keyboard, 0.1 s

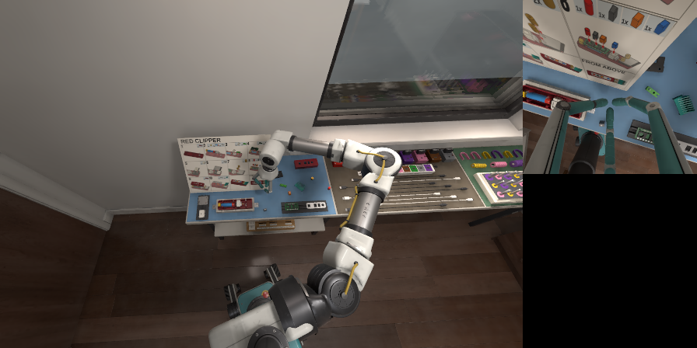R 14 929 454, -8 100 2, 98 8 -19, 10, tips 0 -11 199, 10 6 199, -10 6 200. Base. Head -22 60. Camera 1010, 0 87 49, 100 0 0

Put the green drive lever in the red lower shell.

> d10 w5 k1 e10 j1
